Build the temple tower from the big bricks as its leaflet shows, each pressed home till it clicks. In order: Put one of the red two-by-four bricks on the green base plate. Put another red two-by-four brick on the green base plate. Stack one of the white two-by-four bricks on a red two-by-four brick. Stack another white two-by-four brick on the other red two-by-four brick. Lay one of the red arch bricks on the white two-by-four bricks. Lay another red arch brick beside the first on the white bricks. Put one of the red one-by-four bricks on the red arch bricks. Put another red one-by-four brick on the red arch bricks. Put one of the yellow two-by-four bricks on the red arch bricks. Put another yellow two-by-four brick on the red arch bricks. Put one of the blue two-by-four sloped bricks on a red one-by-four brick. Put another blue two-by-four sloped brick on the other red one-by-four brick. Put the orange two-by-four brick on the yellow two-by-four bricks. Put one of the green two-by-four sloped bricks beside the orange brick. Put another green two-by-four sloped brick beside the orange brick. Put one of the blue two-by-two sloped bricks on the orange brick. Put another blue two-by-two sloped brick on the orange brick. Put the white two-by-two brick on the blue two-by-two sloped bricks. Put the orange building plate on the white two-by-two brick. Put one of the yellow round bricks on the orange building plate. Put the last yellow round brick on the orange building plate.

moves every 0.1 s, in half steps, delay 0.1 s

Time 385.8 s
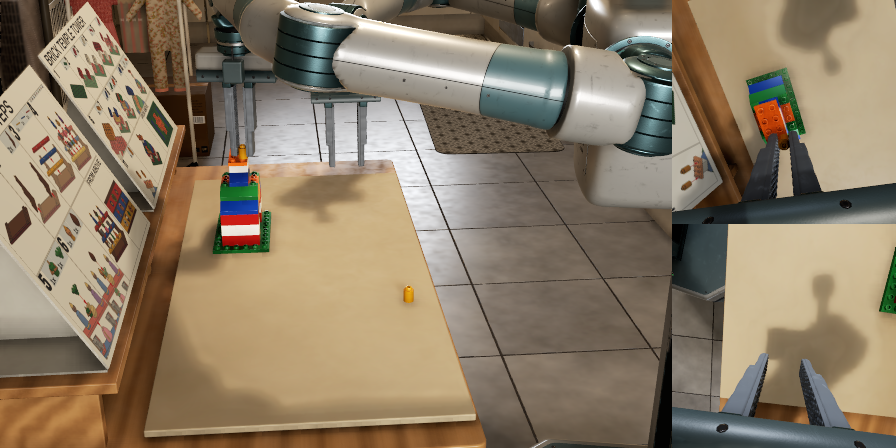C524 R504662674500600500400500496043e555587742 L461638623500600500599500489015e496574546

L500510496
L502518495
L502520495
L502522495
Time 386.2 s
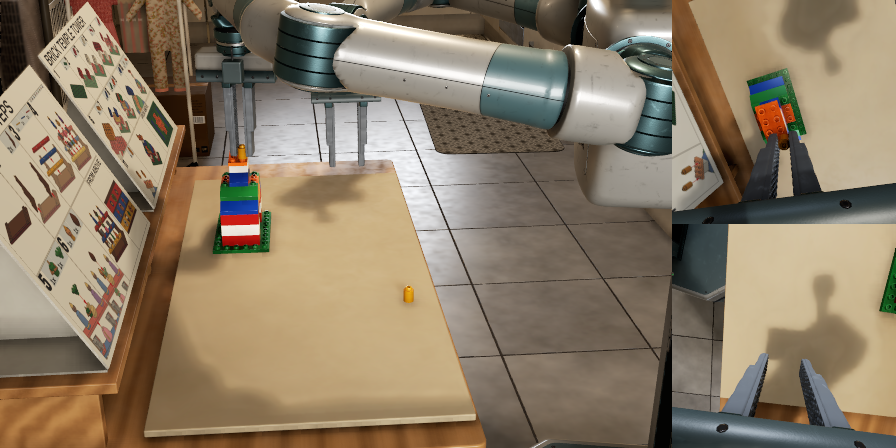C524 R504662674500600500400500496043e555587742 L460638623499600500599501489015e496574545

hold
hold
hold
hold
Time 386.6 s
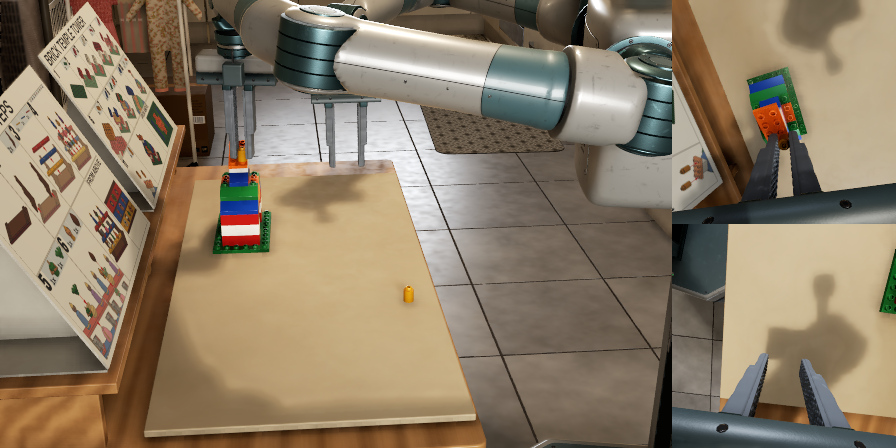C524 R504662674500600500400500496043e554587741 L460639623499600500599501489015e495574545

L504510499
L504504499
L504500499
L503496497
L504494499
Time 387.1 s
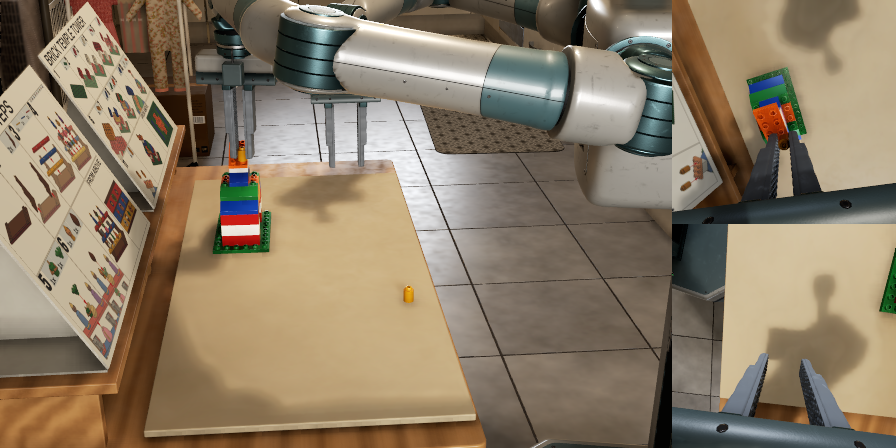C524 R504662674500600500400500496043e555587741 L460639623499600500599501489015e496574545

L504490499
L504488499
L502486499
hold
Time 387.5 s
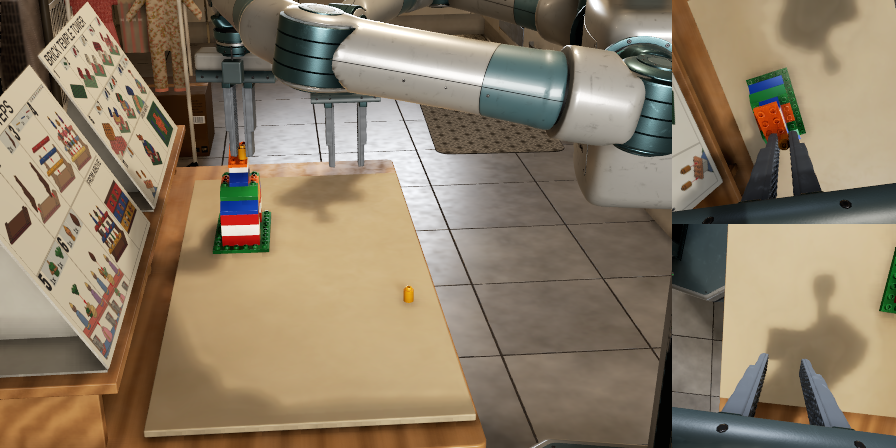C524 R504662674500600500400500496043e555587742 L461637623500600500599500489015e496574545

L501492497
L501496497
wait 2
L502492499
L501484504
